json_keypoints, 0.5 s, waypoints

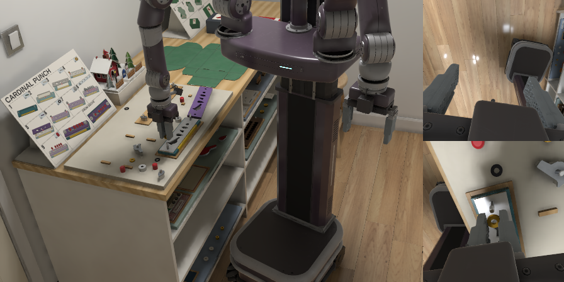R 373 -274 95, 0 0 -100, 18 -98 0, 18. L 364 425 340, 0 0 -100, 0 -100 0, 94. Base. Camera 1393 782 1048, -63 -53 -56, -60 80 -7
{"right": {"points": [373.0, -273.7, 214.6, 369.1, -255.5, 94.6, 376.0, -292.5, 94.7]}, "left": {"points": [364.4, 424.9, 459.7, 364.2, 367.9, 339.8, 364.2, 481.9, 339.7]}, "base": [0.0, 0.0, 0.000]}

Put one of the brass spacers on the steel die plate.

{"right": {"points": [377.2, -269.8, 207.8, 374.4, -259.7, 87.8, 379.6, -279.0, 87.7]}, "left": {"points": [364.5, 424.6, 459.7, 364.3, 367.5, 339.7, 364.3, 481.5, 339.6]}, "base": [0.0, 0.1, 0.000]}
